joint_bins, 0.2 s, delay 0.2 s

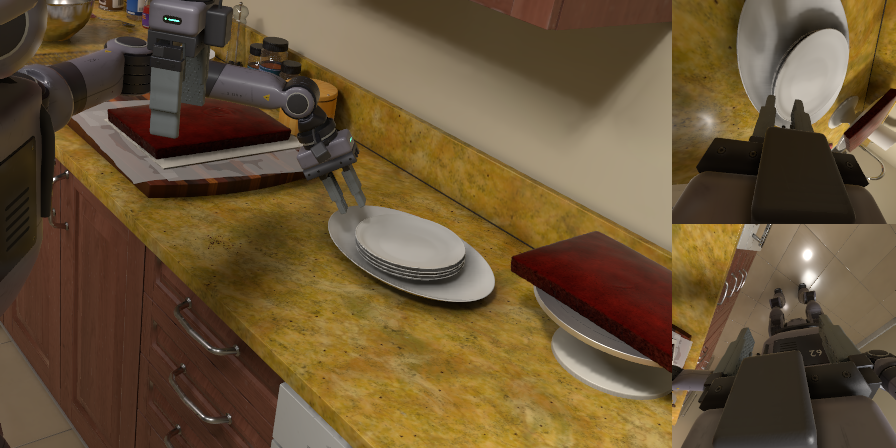R joints 154 -7 -116 58 -20 103 -123, 339 35 424, 0 0 -100, 0 -100 0, 94. L joints 83 81 -85 79 -90 55 -92, 519 570 99, 55 0 -84, 84 -1 55, 25. Torso joints 420. Camera 569 -840 766, -4 89 -45, 98 12 14

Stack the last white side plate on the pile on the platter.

128 128 128 128 128 128 128 255 132 132 133 133 128 138 129 254 128
